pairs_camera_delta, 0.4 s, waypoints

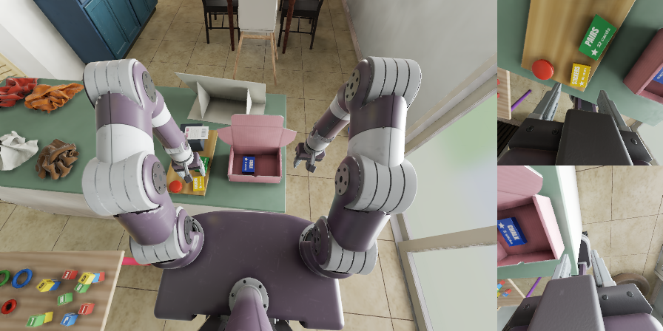R 219 -5 800, -7 46 88, 100 8 4, 40. L -229 33 799, 0 47 88, 99 -13 7, 71. Base. Head 3 62. Camera 844, 0 -47 -88

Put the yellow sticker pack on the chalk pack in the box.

R: position x=+0 y=+0 z=+0 | L: position x=+1 y=+43 z=+86 rotation rx=+0.2 ry=-0.1 rz=+0.6 | base forward=+0 left=+0 turn_left=+0.0
